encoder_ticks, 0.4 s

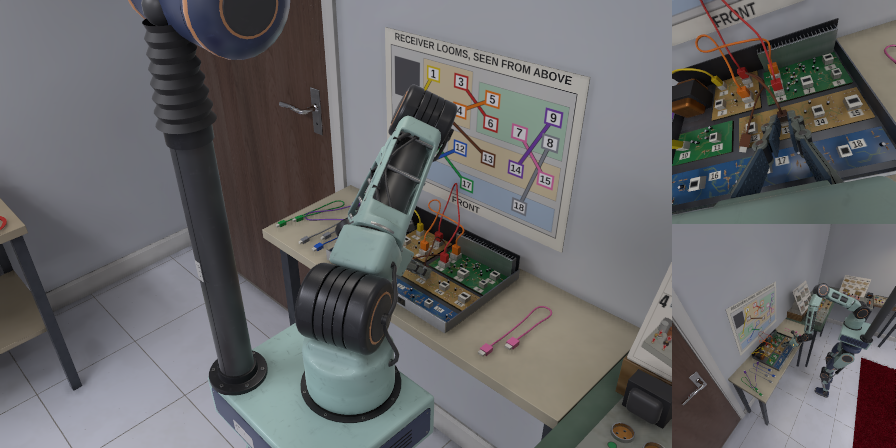R joints -22 64 29 111 -127 58 -30, 520 311 50, 72 0 -69, 0 -100 0, 15. Torso joints 444. Base. Camera -393 -520 991, 52 65 -55, 75 -66 -6
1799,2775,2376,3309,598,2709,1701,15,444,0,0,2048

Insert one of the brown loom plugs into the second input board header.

1804,2763,2377,3311,612,2688,1682,30,444,0,0,2048
